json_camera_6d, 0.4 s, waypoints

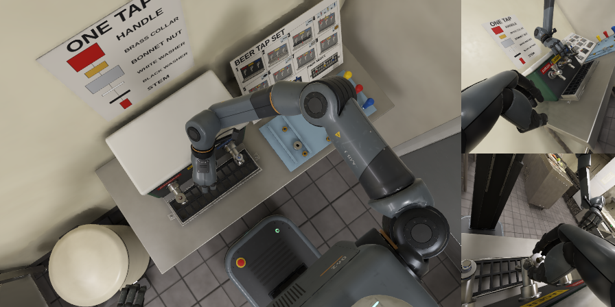R -63 71 1128, -2 18 98, -3 98 -18, 25, tips 17 26 124, 25 68 125, 6 67 125, -13 40 66. L -261 413 1071, 6 -36 93, -6 93 36, 22, tips 17 -27 123, 25 -66 124, 6 -66 125, -14 -66 121. Base. Camera 2107, 0 -19 -98
{"right": {"position": [-0.063, 0.071, 1.128], "rotation": [0.999, 0.031, 0.012, -0.028, 0.983, -0.183], "gripper": 0.025, "thumb": [0.017, 0.026, 0.124], "index": [0.025, 0.068, 0.125], "middle": [0.006, 0.067, 0.125], "ring": [-0.013, 0.040, 0.066]}, "left": {"position": [-0.261, 0.413, 1.071], "rotation": [0.997, 0.077, -0.029, -0.061, 0.930, 0.363], "gripper": 0.022, "thumb": [0.017, -0.027, 0.123], "index": [0.025, -0.066, 0.124], "middle": [0.006, -0.066, 0.125], "ring": [-0.014, -0.066, 0.121]}, "base": [0.000, 0.000, 0.000]}

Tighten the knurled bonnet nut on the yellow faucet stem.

{"right": {"position": [-0.063, 0.073, 1.128], "rotation": [0.993, 0.115, -0.015, -0.116, 0.976, -0.186], "gripper": 0.008, "thumb": [0.019, 0.044, 0.118], "index": [0.024, 0.059, 0.122], "middle": [0.006, 0.059, 0.121], "ring": [-0.013, 0.040, 0.064]}, "left": {"position": [-0.261, 0.414, 1.071], "rotation": [0.997, 0.077, -0.029, -0.061, 0.930, 0.364], "gripper": 0.022, "thumb": [0.017, -0.027, 0.123], "index": [0.025, -0.066, 0.124], "middle": [0.006, -0.066, 0.125], "ring": [-0.014, -0.066, 0.121]}, "base": [0.000, 0.000, 0.000]}
